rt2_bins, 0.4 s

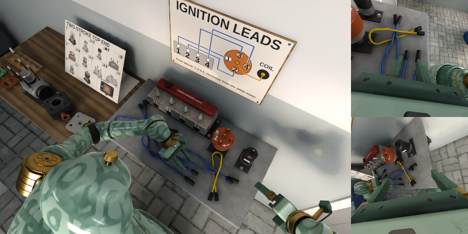R 434 -338 210, 41 48 -77, -4 -84 -55, 110. L 422 -31 70, -6 -71 -71, -100 8 0, 35. Base. Camera 160 -168 948, 41 29 -86, 56 -83 -1

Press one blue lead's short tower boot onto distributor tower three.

0 128 128 128 128 128 128 0 129 126 124 128 128 128 173 128 128 128
